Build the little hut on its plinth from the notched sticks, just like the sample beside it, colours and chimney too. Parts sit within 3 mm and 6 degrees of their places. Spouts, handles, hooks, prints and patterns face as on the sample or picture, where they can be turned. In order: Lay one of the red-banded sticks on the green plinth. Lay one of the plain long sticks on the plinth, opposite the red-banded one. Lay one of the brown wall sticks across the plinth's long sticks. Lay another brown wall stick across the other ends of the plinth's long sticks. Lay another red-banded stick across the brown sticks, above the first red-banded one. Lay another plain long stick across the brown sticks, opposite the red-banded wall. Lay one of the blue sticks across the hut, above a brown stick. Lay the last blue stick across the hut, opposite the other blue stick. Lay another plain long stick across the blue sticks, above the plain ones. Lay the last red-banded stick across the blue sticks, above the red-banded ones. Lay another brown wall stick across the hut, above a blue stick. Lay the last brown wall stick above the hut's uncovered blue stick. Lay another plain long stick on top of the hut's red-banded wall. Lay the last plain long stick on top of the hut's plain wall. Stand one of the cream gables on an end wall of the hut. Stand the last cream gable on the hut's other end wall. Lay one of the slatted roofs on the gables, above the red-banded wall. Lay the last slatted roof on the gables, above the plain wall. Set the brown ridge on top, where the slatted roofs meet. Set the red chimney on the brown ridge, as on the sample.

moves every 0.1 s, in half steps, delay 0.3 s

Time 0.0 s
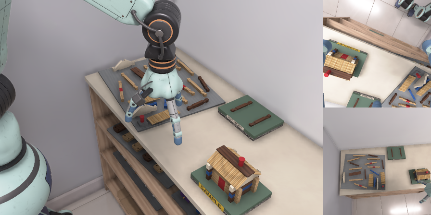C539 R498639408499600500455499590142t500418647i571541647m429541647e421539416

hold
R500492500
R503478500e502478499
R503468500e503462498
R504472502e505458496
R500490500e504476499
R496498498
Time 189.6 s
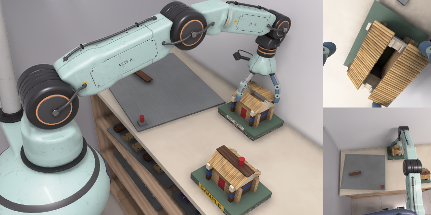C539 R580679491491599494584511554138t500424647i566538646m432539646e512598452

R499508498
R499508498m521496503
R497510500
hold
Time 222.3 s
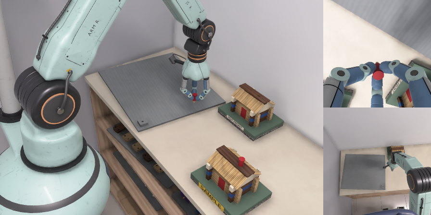C539 R530677484501600502589498545009t500489647i511507646m488507646e482551445

R605478504t500509496i489494494m512493493
R607478502502502496500t500510495i488494493m513492492
R607482502i487494493m514492492
R598490504500500497500
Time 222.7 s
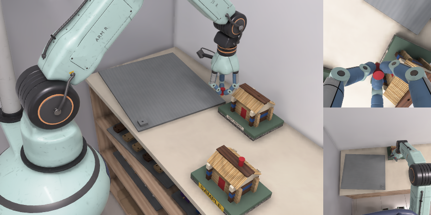C539 R553672485503600503589496545009t500489647i511507646m488507646e492558445

R582500503
R552510503
R528516501
R510510500
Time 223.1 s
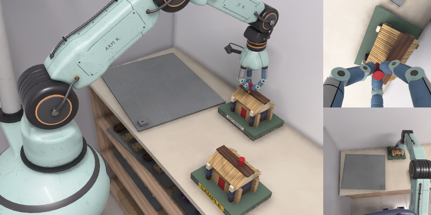C539 R576668486504600504590495544009t500489647i511507646m488507646e503572445

R503504500500500497500
hold
hold
hold
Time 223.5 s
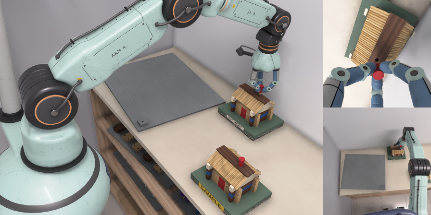C539 R583670486504600504590495544009t500489647i511507646m488507646e508580446

R498504501
R498510501
R498512501498500501500
R500510500
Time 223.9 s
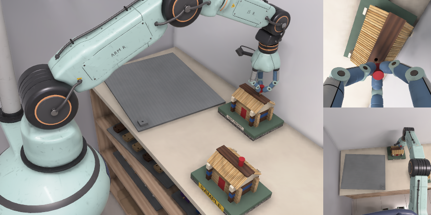C539 R584670486505600504589494544009t500489647i511507646m488507646e507579446

R500510500
R502512499
R502514499t500509495i489494494m513493493
R502516499t500510495i487494493m514492492
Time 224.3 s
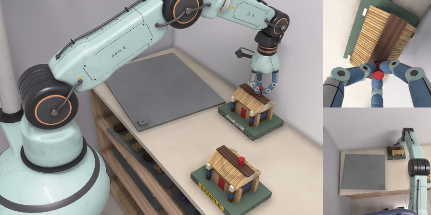C539 R583672486505600503589494544009t500489647i511507646m488507646e508580447

R502516499
R500516500
R500512500
hold
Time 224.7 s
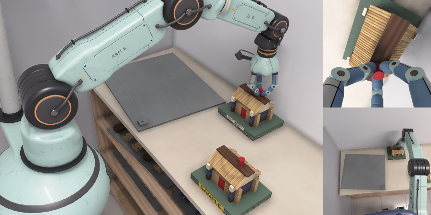C539 R583674486505600503589494544008t500490646i511507646m489507646e508581447

hold
R501500502
hold
hold
hold
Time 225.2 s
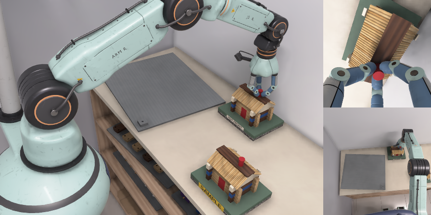C539 R583675486505600503589494544008t500490646i511507646m489507646e508582447

R502502499t500509496i489494494m512493493
R502506499t500504498i495497497m506497497
R502510499t500499500i501500500m499500500
Rt500497500i502501500m498501500
Rt500495500i503502500m496502500
R500504500t500490500i506504500m493504500
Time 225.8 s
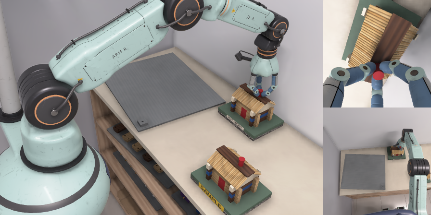C539 R583675486505600503589494544009t500489647i512507646m488507646e508582447

Rt500489500i506504500m495503500
Ri504502500
Rt500498500i502501501m497502501
R500500500t500501500i501501501
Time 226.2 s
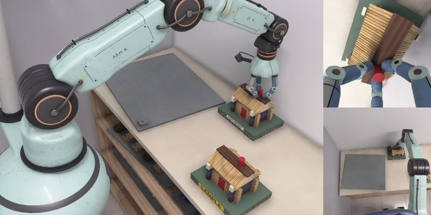C539 R583676486505600503589494544020t500482646i516509646m484509646e509582447

R500498500m498502501
R500496500t500501500
R500494500
R500494500i499500500m501499500
Rm501499500
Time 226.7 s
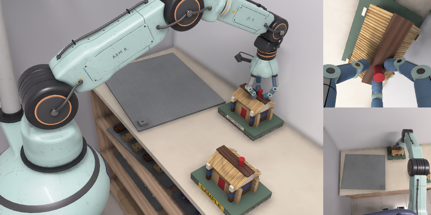C539 R583676486505600503589494544027t500478646i519511647m481511646e509582447

hold
hold
R500480500t500491500i508504500m492504500
R495458496t500479500i518510500m482510500
R472446479501500502500t500473500i524514500m476514500
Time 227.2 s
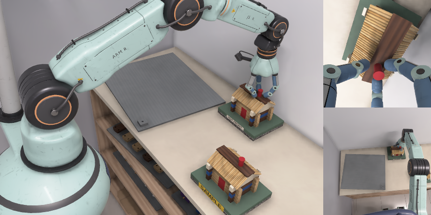C539 R583675486505600503589494544026t500479646i518511647m482511647e508582447

R446444461t500480500i519511500
R432440453
R429444456
R436450458
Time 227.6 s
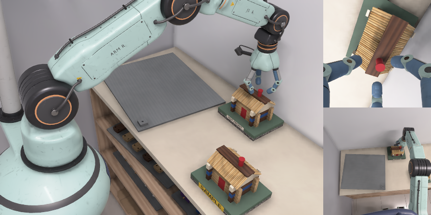C539 R581668485504600503589494544060t500460647i532519647m468518647e506575445

R445458464
R462470476
R476482485
R490492493
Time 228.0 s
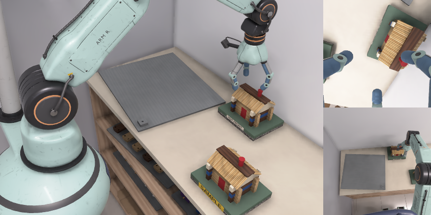C539 R567656475505600504589494544083t500450646i543525647m457525647e493556438

hold
hold
hold
hold
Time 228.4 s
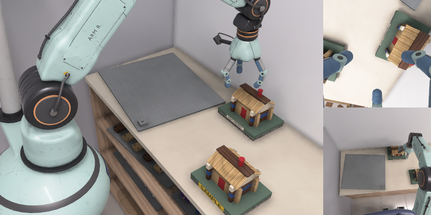C539 R561651471504600504589494544083t500450646i543525647m457525647e488550435

hold
hold
hold
hold
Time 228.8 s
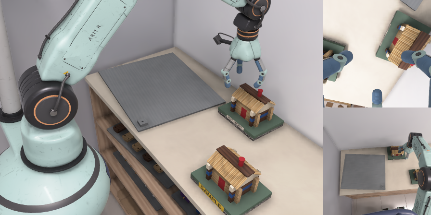C539 R561651471504600504590495544083t500450646i543525647m457525647e488550435

hold
hold
hold
hold
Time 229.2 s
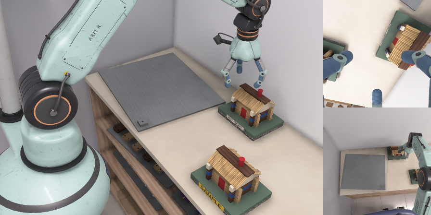C539 R561651471504600504590495544083t500450646i543525647m457525647e488550435

hold
hold
hold
hold
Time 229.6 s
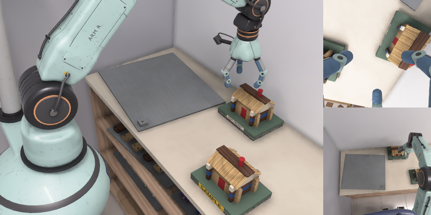C539 R561651471504600504590495544083t500450646i543525647m457525647e488550435

done
